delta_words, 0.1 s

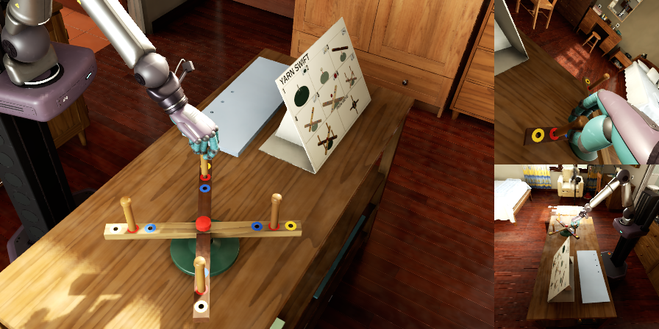R -93 805 878, 1 100 0, 88 -1 -47, 10, tips 15 33 124, 24 58 126, 6 58 125, -10 43 56, -22 42 51. Camera 979, 1 69 72, 100 -2 0

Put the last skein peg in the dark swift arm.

R down 8 close 10t502514496i498492497m500495498r500500500l500500500
